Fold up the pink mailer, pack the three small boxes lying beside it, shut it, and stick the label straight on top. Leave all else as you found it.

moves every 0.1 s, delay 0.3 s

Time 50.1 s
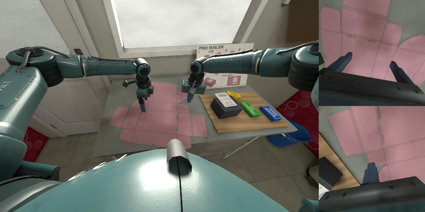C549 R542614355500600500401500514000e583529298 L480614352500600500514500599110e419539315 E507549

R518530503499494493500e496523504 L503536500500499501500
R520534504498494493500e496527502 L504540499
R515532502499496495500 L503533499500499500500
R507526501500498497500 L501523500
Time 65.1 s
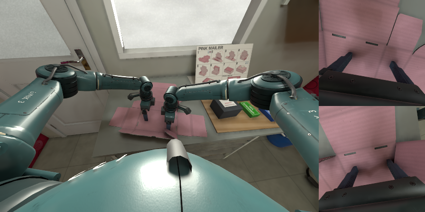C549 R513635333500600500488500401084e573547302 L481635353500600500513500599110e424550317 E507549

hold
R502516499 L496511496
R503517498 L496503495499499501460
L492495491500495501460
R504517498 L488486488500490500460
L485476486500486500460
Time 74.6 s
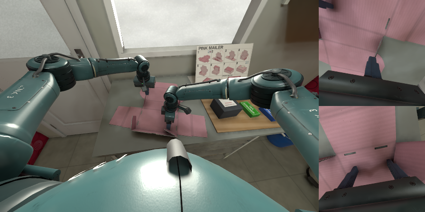C549 R513635333500600500487500401084e573547302 L479615377503599515401501513000e424544318 E507549

L496535505
L499525502
L499511502
hold
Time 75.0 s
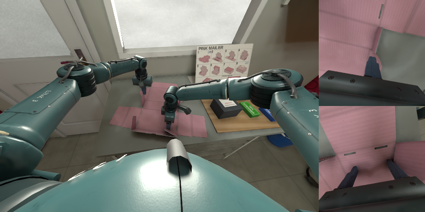C549 R513635333500600500487500401084e573546302 L474625384501600504401500515000e437551319 E507549

hold
hold
hold
hold
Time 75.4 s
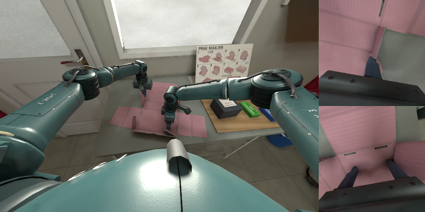C549 R513635333500600500487500401084e573547302 L474629384501600505401500514000e439554318 E507549

L500503503
hold
L501503502
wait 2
R502518498 L499498498505500499500
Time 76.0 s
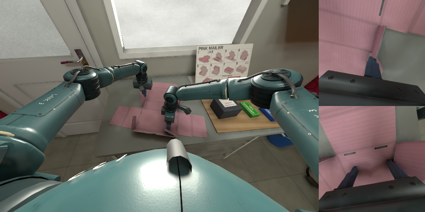C549 R513635333500600500487500401084e573547302 L474629384501600505401500514000e439554318 E507549

R503518497 L498493492511500498500
L497489490515500498500e453480495
L499488491516500498500
L499487488516500497500
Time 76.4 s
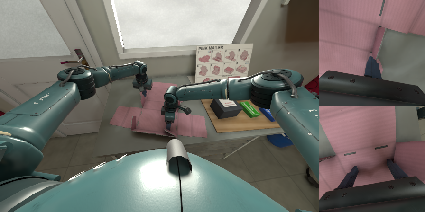C549 R513635333500600500487500401084e573546302 L473628383501599511401500515000e436554318 E507549

L499487486517501497500
R504518498 L498488483514501498500
L498490481509500498500
L498492479504500499500
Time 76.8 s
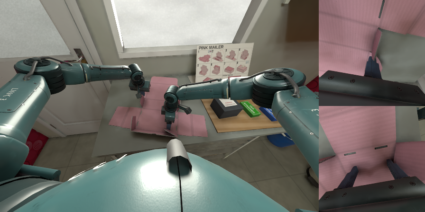C549 R513634332499600500489500401084e574546302 L473620378505593536401500514000e417545315 E507549

L497495477
L496500473
L496504472e490497494
L495508471496500501500
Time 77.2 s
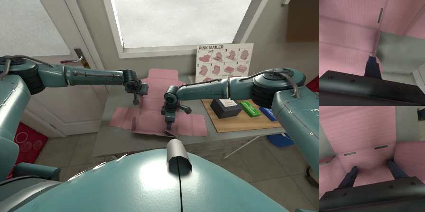C549 R513634332499600500490500401084e574546302 L472614371508586550401501515000e407542311 E507549

L495512472494500502500
L496514479
L498515490
L498516498
